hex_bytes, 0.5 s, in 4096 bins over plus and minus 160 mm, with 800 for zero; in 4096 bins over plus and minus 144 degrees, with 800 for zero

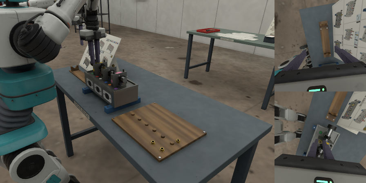R -222 326 1063, 0 100 0, 64 0 77, 22. L -409 289 1278, 0 100 0, 80 0 59, 128. Base. Camera 504, 0 43 90, 100 -1 0

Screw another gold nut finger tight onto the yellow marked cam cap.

5CD74467F7FE801776D30800800800800800800004800800800
